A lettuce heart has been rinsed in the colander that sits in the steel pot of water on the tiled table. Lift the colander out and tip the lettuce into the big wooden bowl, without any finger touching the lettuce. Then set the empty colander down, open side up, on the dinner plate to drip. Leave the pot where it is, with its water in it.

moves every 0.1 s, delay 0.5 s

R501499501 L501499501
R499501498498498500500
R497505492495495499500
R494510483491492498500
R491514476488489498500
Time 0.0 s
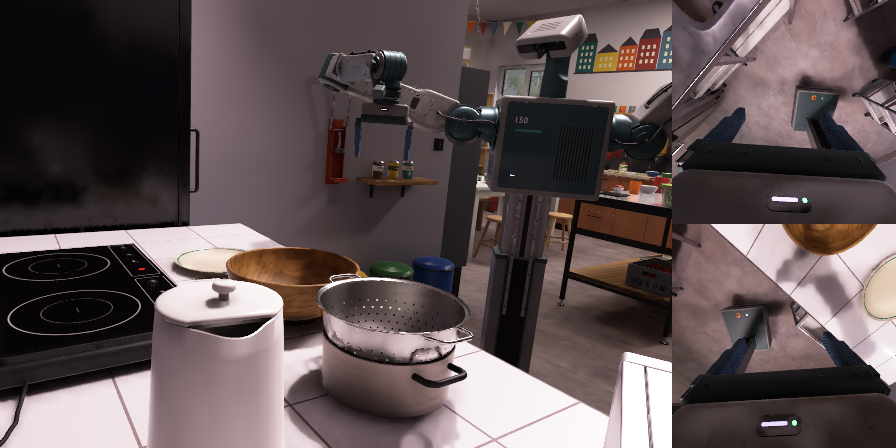C512 R529519561500600500402500521110e499462646 L725521501500600500402500521110e763414565

R491516470485487498500
R492518465484486499500e488583485
R494519462483485499500e493571482
R495519460483485500500
R498519457483486501500
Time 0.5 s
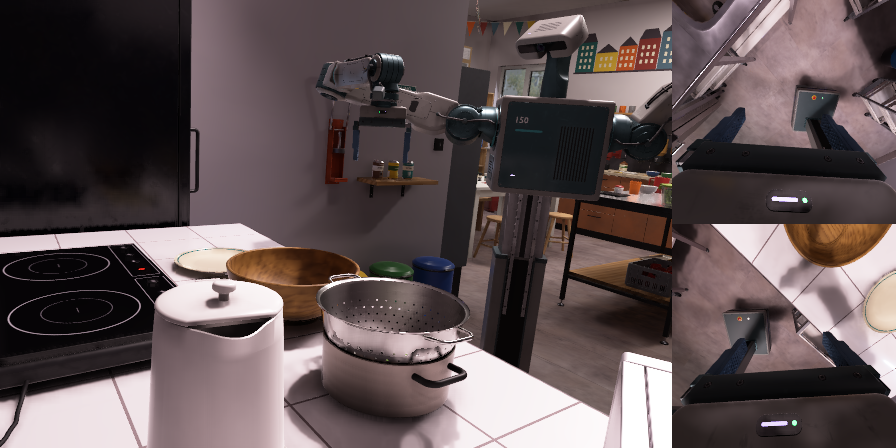C512 R528522557502600493401503514110e497469646 L726521501500600500402500521110e763414565

R501519453482487501500
R504521448482487502500
R505521444483487503497
R508521442483487504500
R511520440484488504492
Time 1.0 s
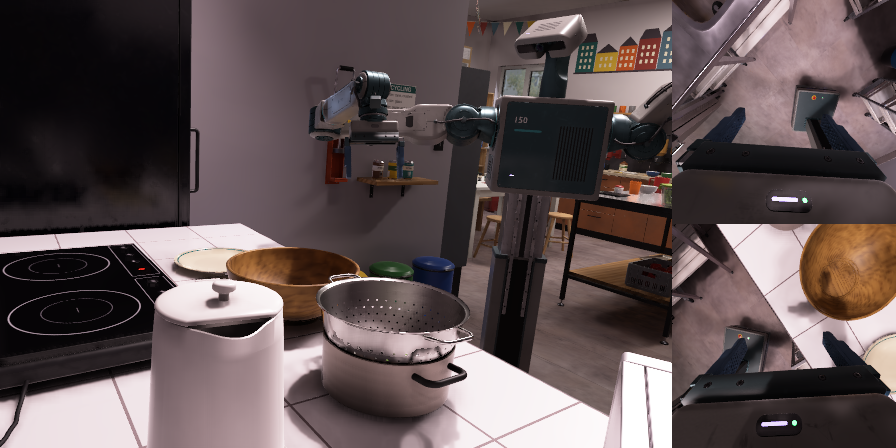C512 R524530540509595470401506490110e492500640 L725521500500600500402500521110e763414565

R514519441486490505500
R517518441487491506487
R520517442489491507500
R522517442490492508495
R524516443492492508500
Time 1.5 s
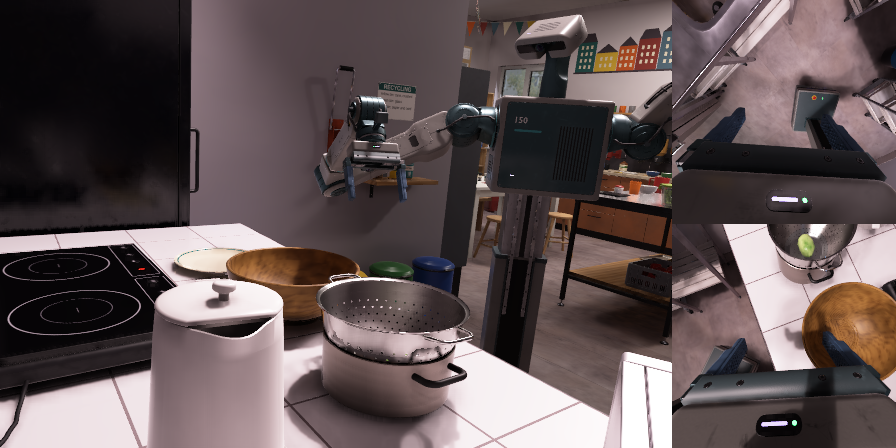C512 R526540516514585449405498469110e501539621 L725521500500600500402500521110e763414565

R526515444494493509494
R527513448495493509500
R527511452496494510495
R523509460497495509500
R519506469499496507500
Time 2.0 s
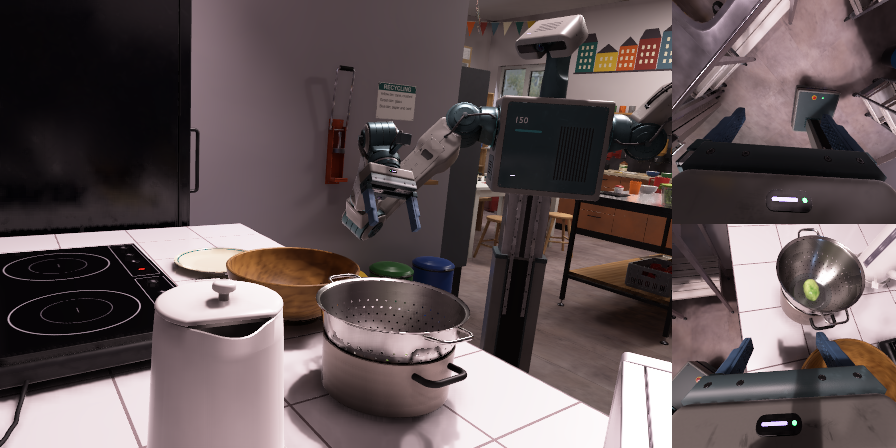C512 R534549489516576437411483457091e524564595 L725521500500600500402500521110e763414565

R513504481499497505500
R506501491
hold
R499499501
hold
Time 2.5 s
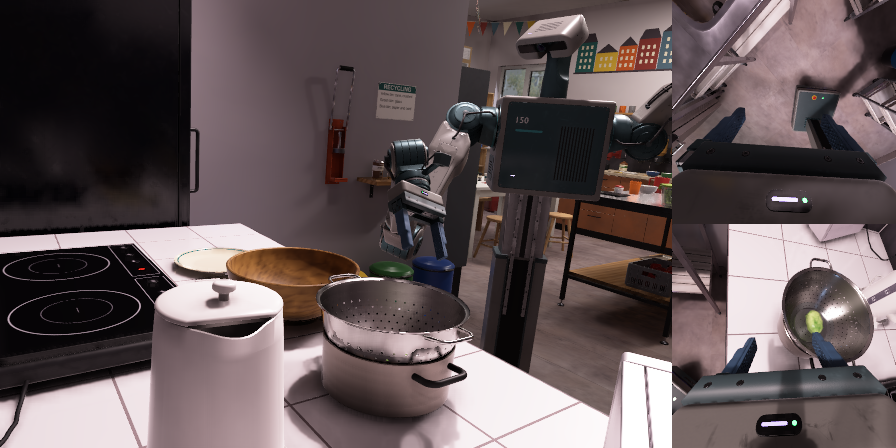C512 R545555467512574434419469450080e548572574 L726521500500600500402500521110e763414565

hold
hold
R500498501
R499497502
hold
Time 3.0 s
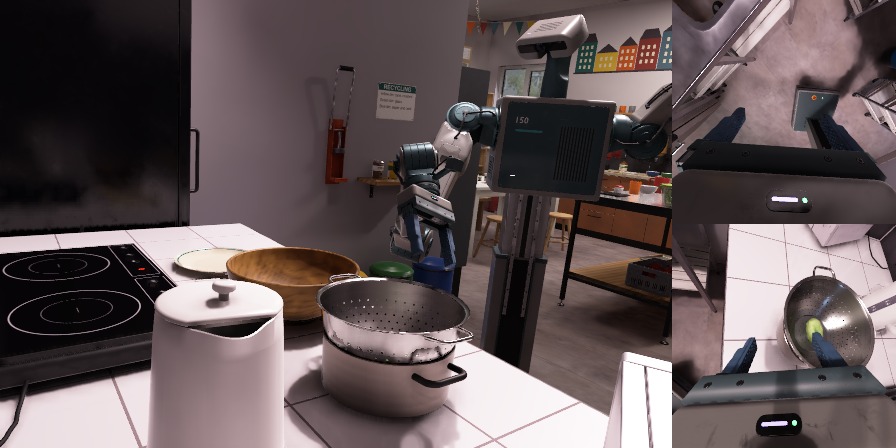C512 R548556464511574433421466449080e554572570 L726521501500600500402500521110e763414565

hold
hold
hold
R502507492500500500478
R503516481500500500467
R505526472
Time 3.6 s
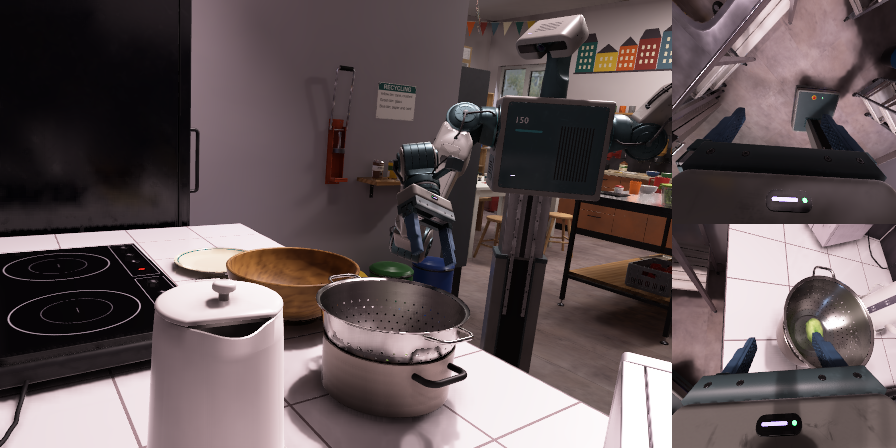C512 R548556464511574434421466449080e554572570 L726521500500600500402500521110e763414565

R506531468500500500460
R505532470500500500471
R505529473500500500482
R504523479
R503518484
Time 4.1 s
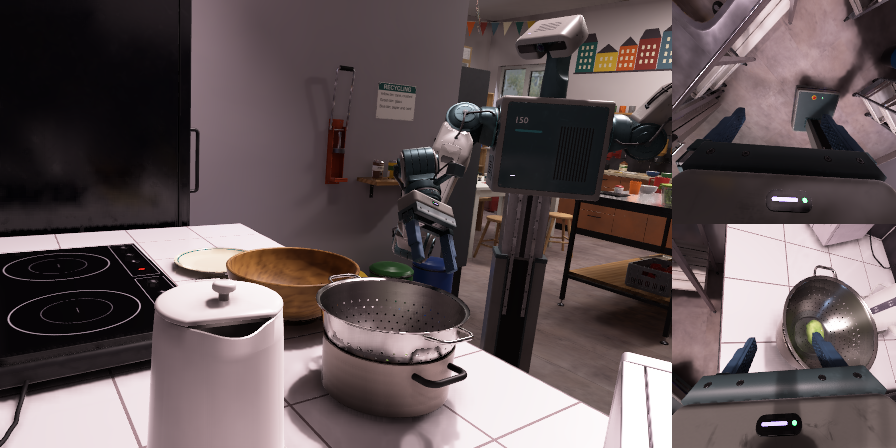C512 R548559460511574434421466449077e556572568 L726521501500600500402500521110e763414565

R501510491
hold
hold
R500499501499500500474
hold
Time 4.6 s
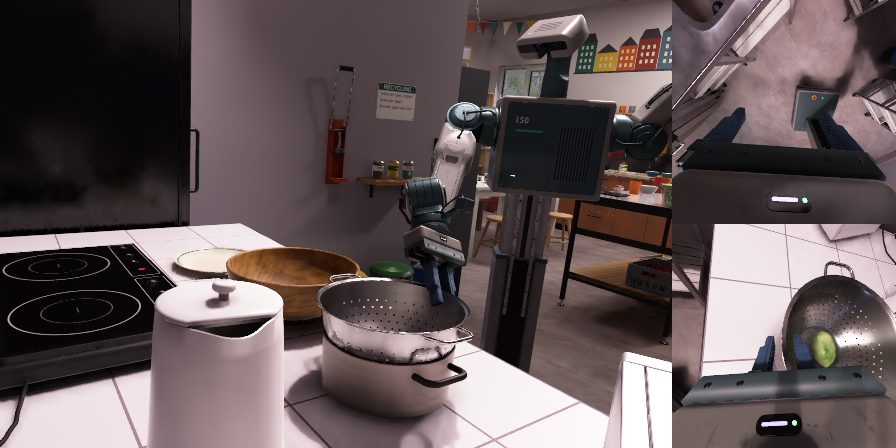C512 R551572447512574434421466448026e563571563 L726521500500600500402500521110e763414565

R500499501500500500500
hold
hold
hold
hold
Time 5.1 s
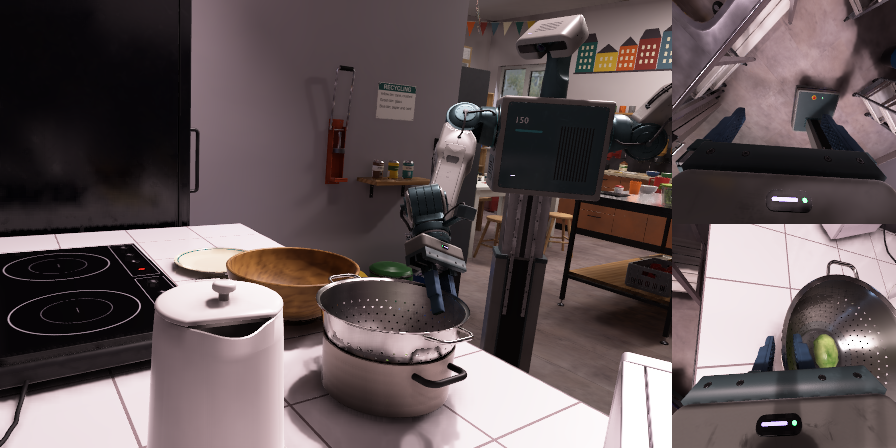C512 R551575445512574434421466448026e565571562 L726521500500600500402500521110e763414565

hold
R502491502
R502485502
R502476502
R500470502
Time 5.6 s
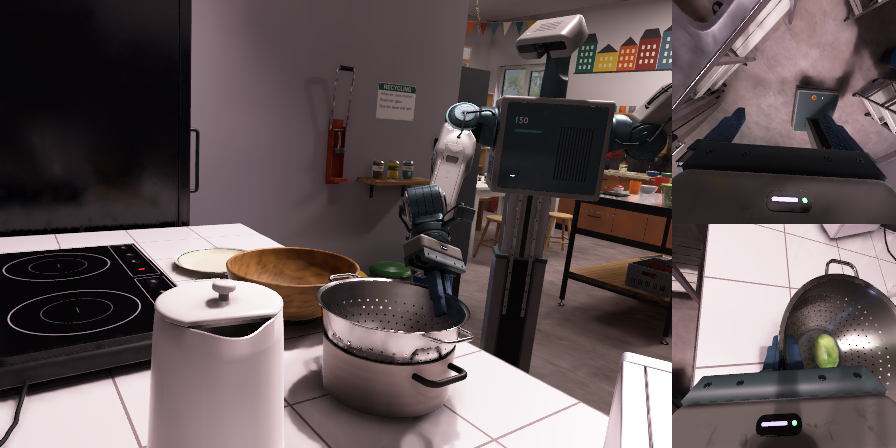C512 R550575445512574434421466448007e564570562 L725521500500600500402500521110e763414565

R499468502498500502500
R499470502
R499476502
R499482501
R500486501
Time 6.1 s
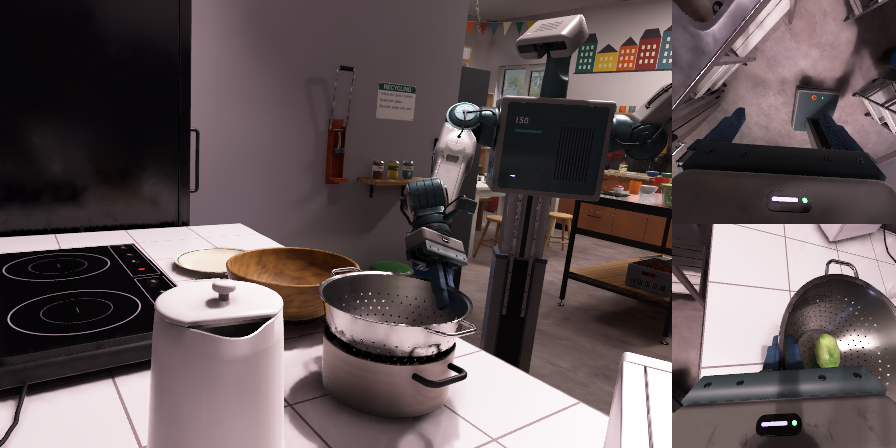C512 R551570445512575435421468448007e564569561 L726521500500600500402500521110e763414565

R500488501
R500490502499500502500
R500490502
R500490502
R500490502
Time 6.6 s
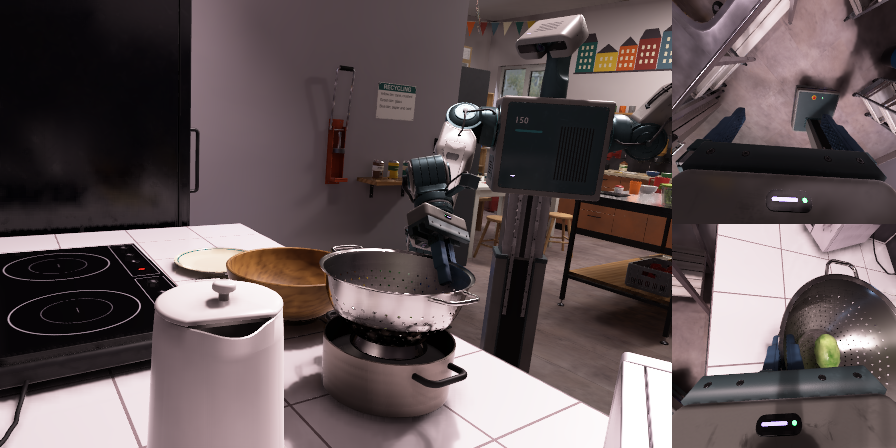C512 R551561445512574434421467448007e563566558 L725521500500600500402500521110e763414565

R500490502
R500491502
R500490501
R499490501
R499490502
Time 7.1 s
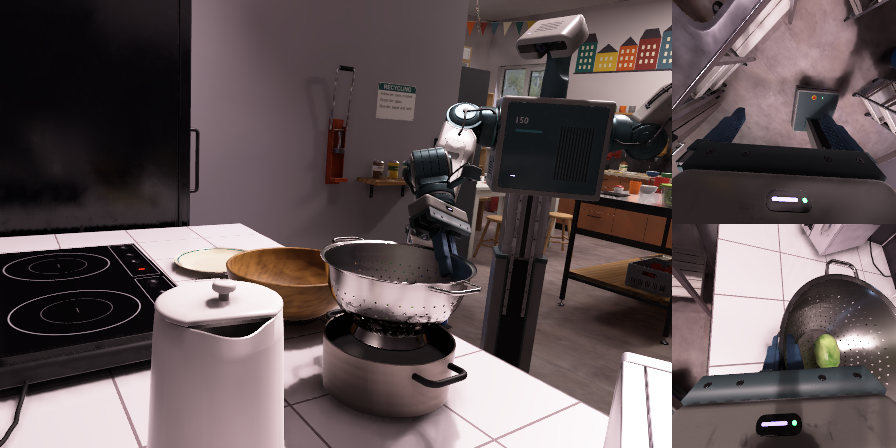C512 R551557445512574434421466448007e563564556 L725521500500600500402500521110e763414565

R500491502
R500491502
R500491502
R500490502
R500490502
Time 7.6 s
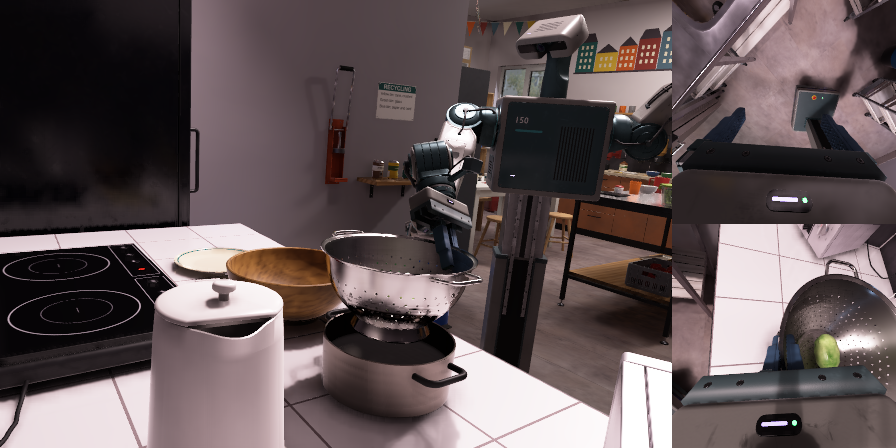C512 R551554445512574434421466448007e563563555 L726521500500600500402500521110e763414565

R500490501
R500490502
R500490502
R499490502
R499491502
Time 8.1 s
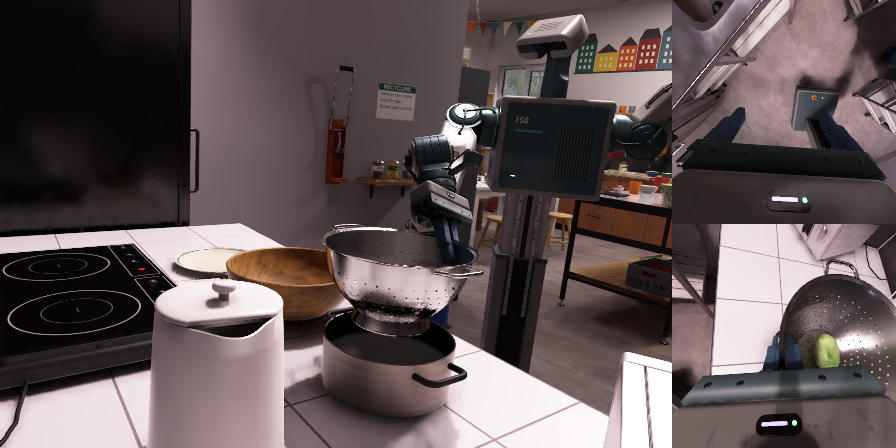C512 R551551445512574434421467448007e562562554 L725521500500600500402500521110e763414565

R500491502
R500491502
R500490501
hold
hold
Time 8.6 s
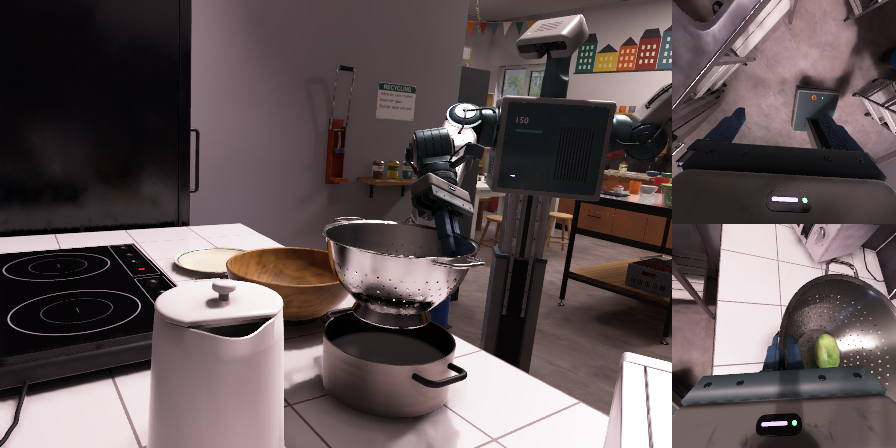C512 R551548445512574434421466448007e562561553 L726521500500600500402500521110e763414565

hold
hold
hold
R500496503
hold
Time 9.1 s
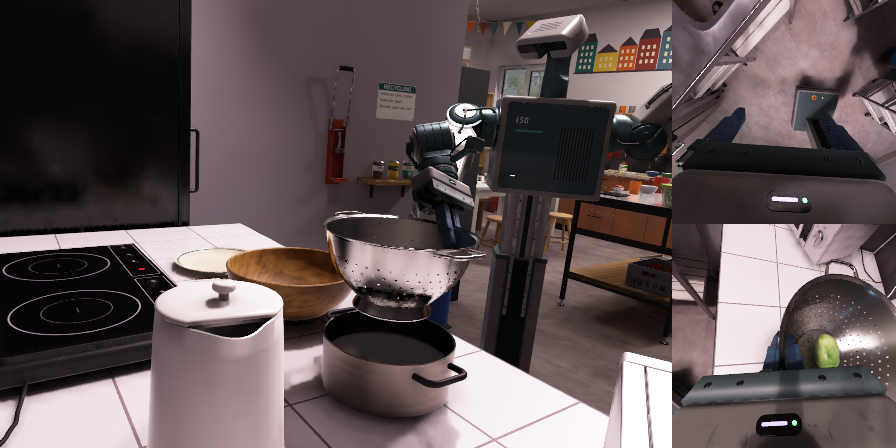C512 R551546445512574434421466448007e562559552 L726521500500600500402500521110e763414565

hold
hold
hold
hold
R499497502498501502500
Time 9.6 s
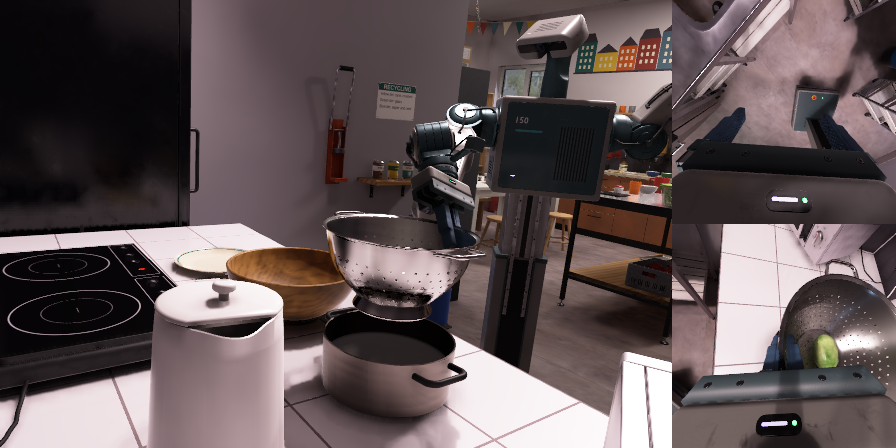C512 R551546445512574434421466448007e562559552 L725521500500600500402500521110e763414565

R498497506498504502500
R497497510499508501500
R495495515500512499500
R494493518501515497500
R493490519502516494500
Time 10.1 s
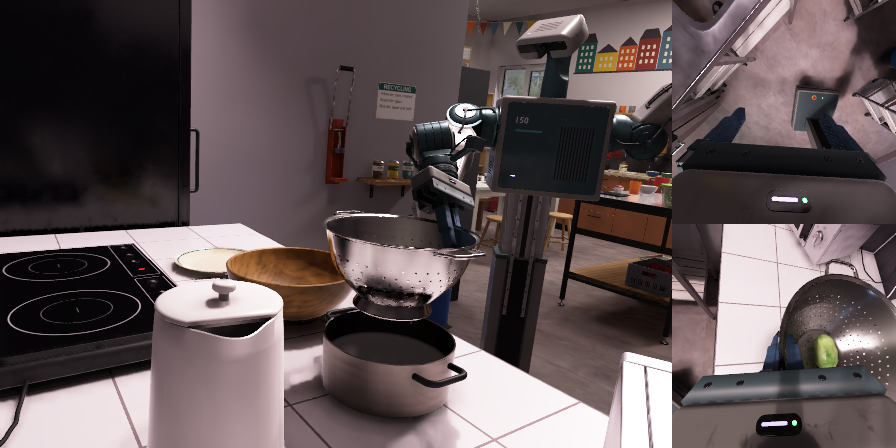C512 R551546445512574434421466448007e562559552 L725521500500600500402500521110e763414565

R493487519503517491500
R492484518503516488500
R491483517503515487500
R490482516502515486500
R489483516502515486500
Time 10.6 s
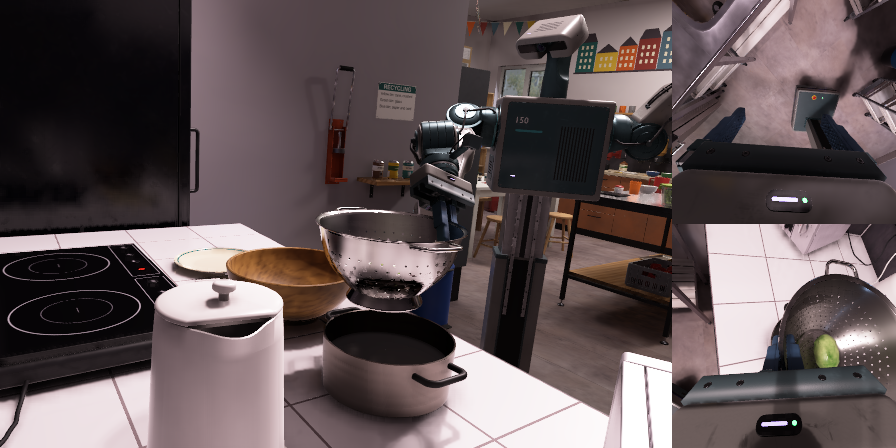C512 R549545450503575434413469462007e563562554 L726521500500600500402500521110e763414565

R488483517501515486500
R486482517500515486500
R485482517500515486500
R484482516499515485500
R482483517498515485500
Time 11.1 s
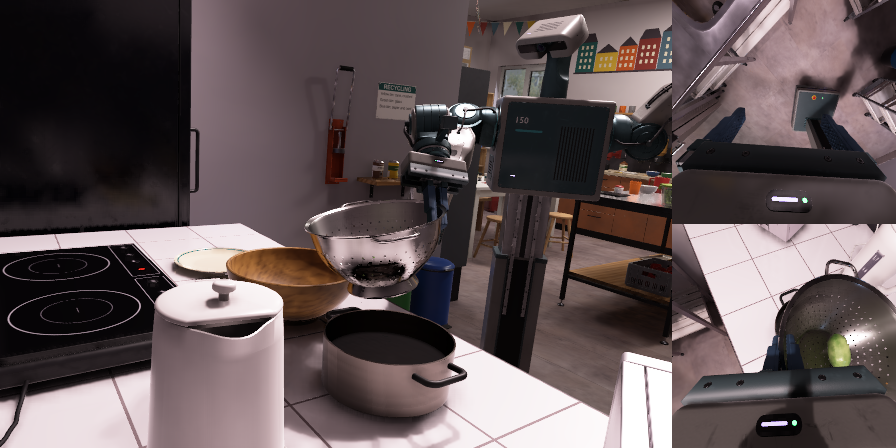C512 R545539457503578438402491484007e558560554 L725521500500600500402500521110e763414565

R481483518498515486500
R479484519497514486500
R479484519496514486500
R478486519495514485500
R477486519495514485500
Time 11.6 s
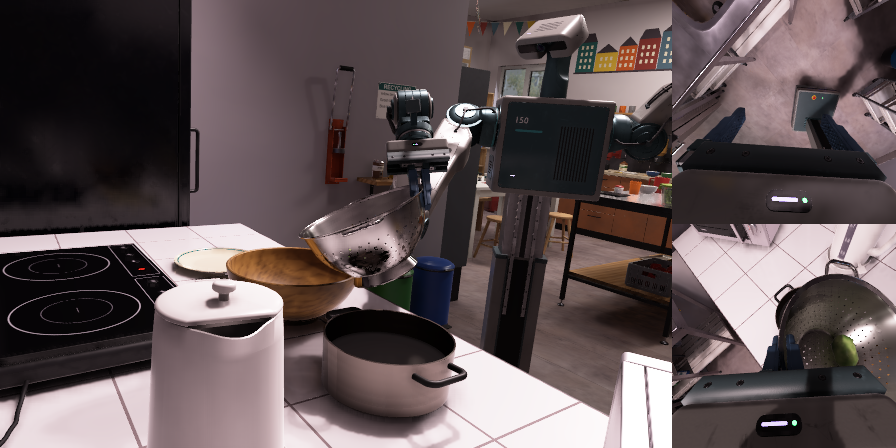C512 R539532464508577437402516508007e548557557 L725521500500600500402500521110e763414565

R476487520494512484500
R474489521493511484500
R471493523493509483500
R468496524492506482500
R466500523491504482500
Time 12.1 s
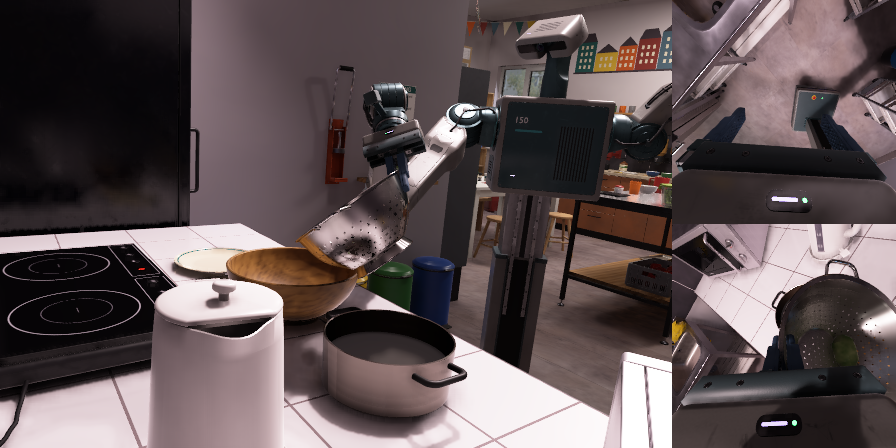C512 R529526471511571431413540527007e534555567 L725521500500600500402500521110e763414565

R466503522491502482500
R467505520491501482500
R468505519491500482500
R468506518491500483500
R469506518491500483500
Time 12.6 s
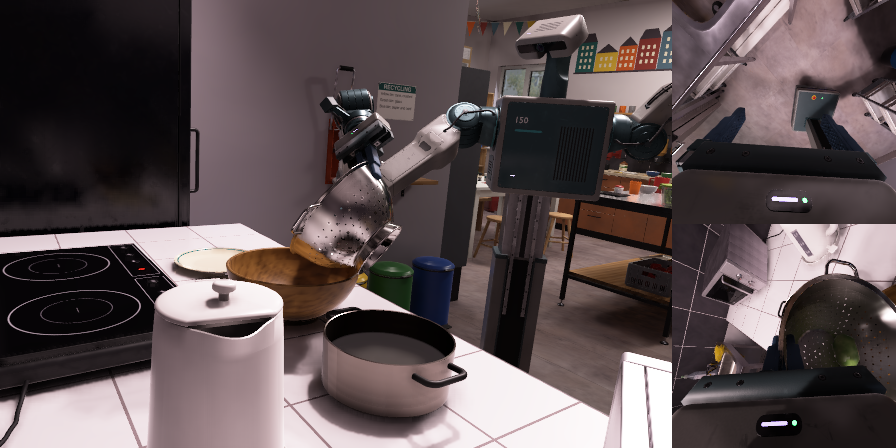C512 R517524480519559421432566532007e517551587 L725521500500600500402500521110e763414565

R471505517492500484500
R472503517493500485500
R473502516493500486500
R474501516493500485500
R475500515493501485500
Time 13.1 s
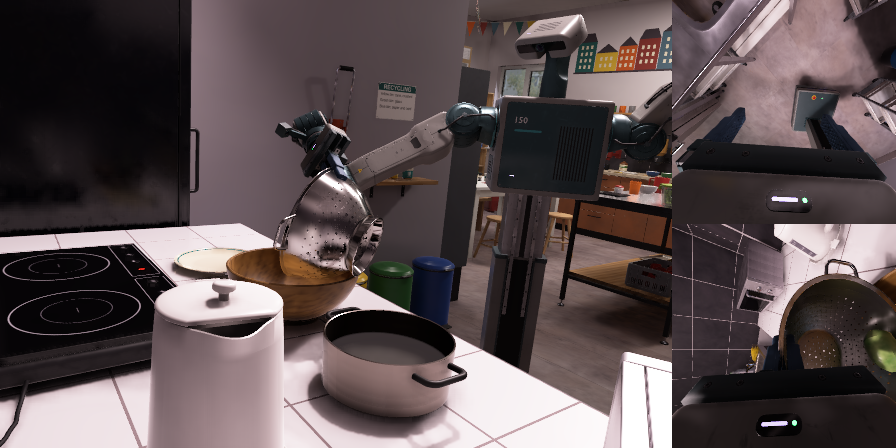C512 R502527487533540414454586522007e504543613 L725521500500600500402500521110e763414565

R475499515493501485500
R475498515493501485500
R475498515493500486500
R478499514493500488500
R483500511494500490500
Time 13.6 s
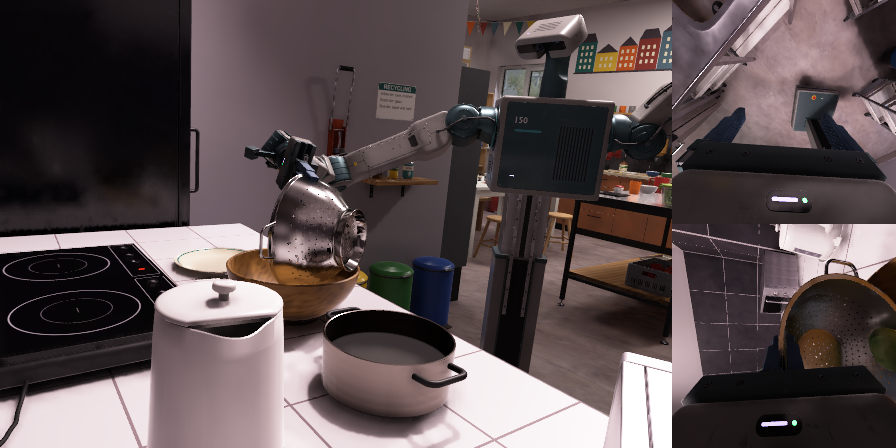C512 R489529494540521411475596512007e500538624 L725521500500600500402500521110e763414565

R491499507496500493500
R497498504
hold
hold
hold
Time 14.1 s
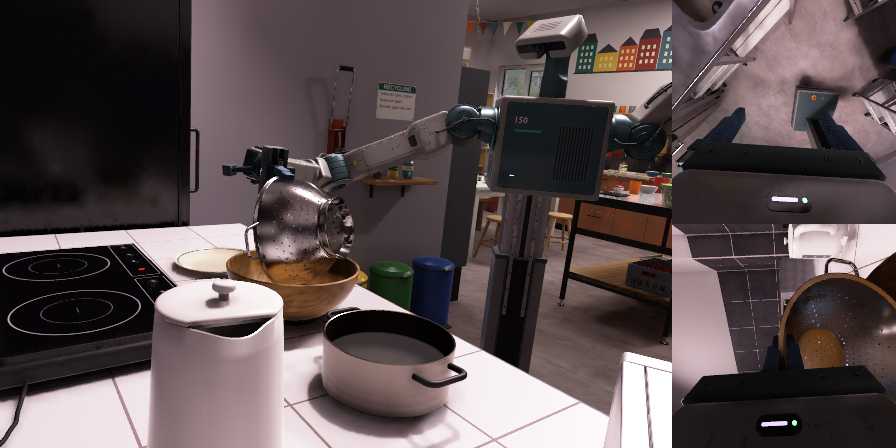C512 R477530500542504409495600502007e500537628 L725521500500600500402500521110e763414565

R502497501499500498500
hold
hold
hold
R505489500501500502500
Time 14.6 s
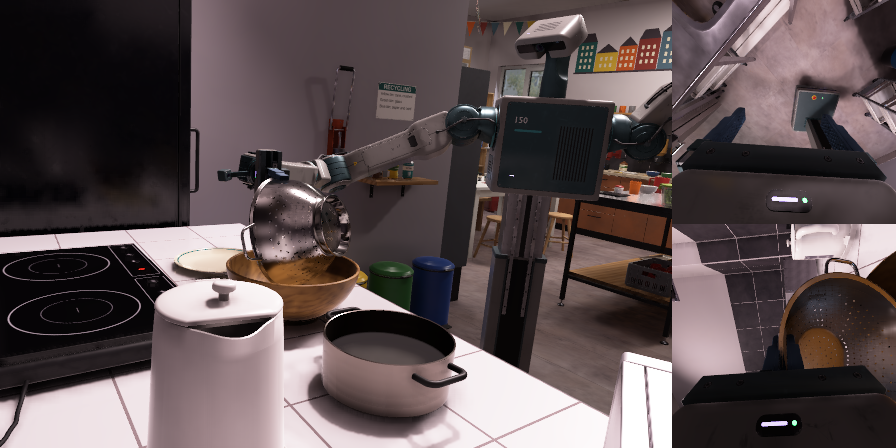C512 R475530501542501409499600500007e500537627 L725521500500600500402500521110e763414565

R508481499502500505500
R512477497505500510500
R515479496507501513500
R515481496508502516500
R514483497509503517500
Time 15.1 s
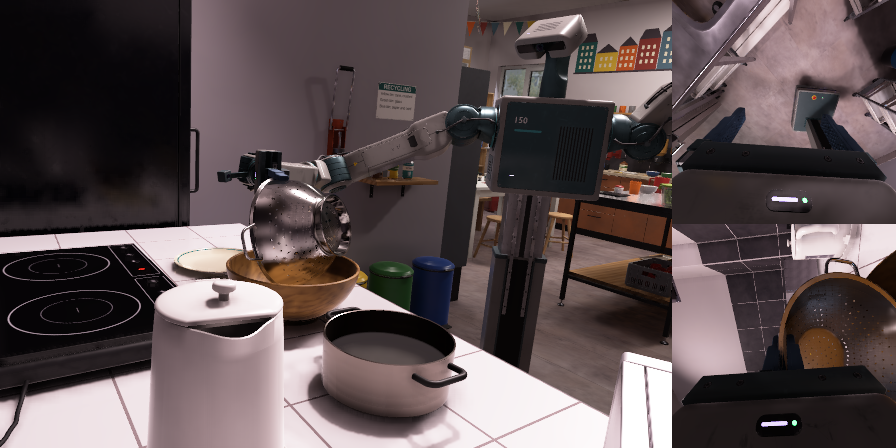C512 R476530501542501409499600501007e500537627 L725521500500600500402500521110e763414565

R511484500509505517500
R507486503509507517500
R503488507510509516500
R500489509510511515500
R497490510510512514500
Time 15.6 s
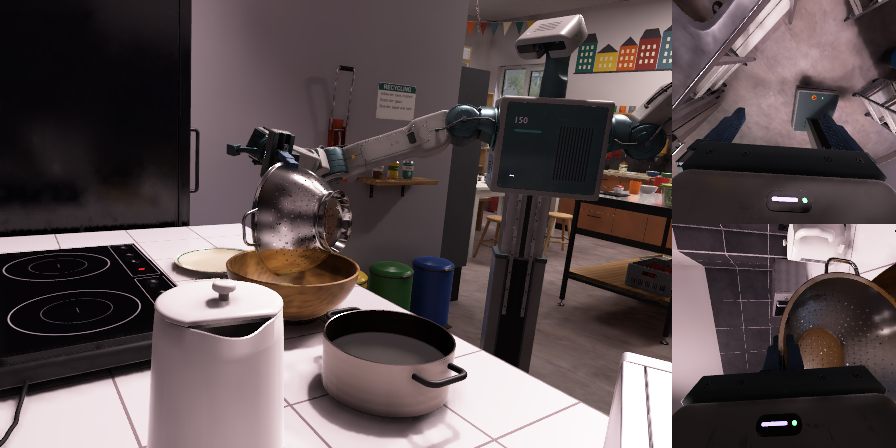C512 R480523499539517410481598511007e498531628 L725521500500600500402500521110e763414565

R494492511510513514500
R490494513511513513500
R487495515511514512500
R484496517512514511500
R481497519512514511500
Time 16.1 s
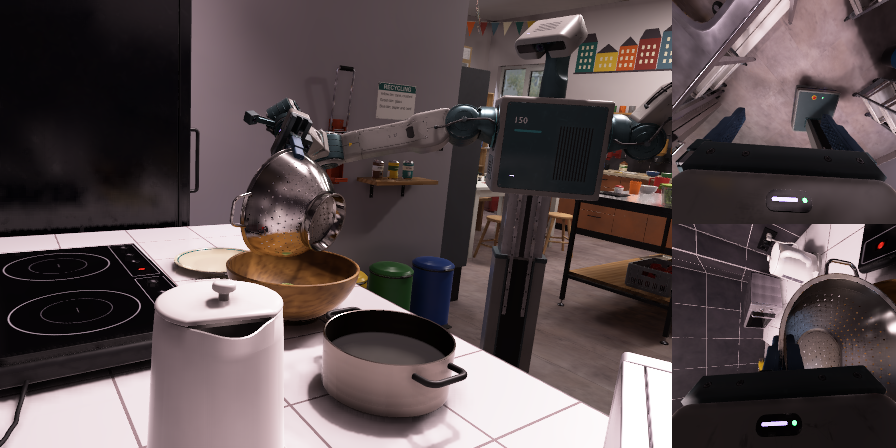C512 R481519500520540411459586530007e494520633 L725521500500600500402500521110e763414565

R479499521512514511500
R477501522513514510500
R475503523513514509500
R474506523514514508500
R472510524514515508500
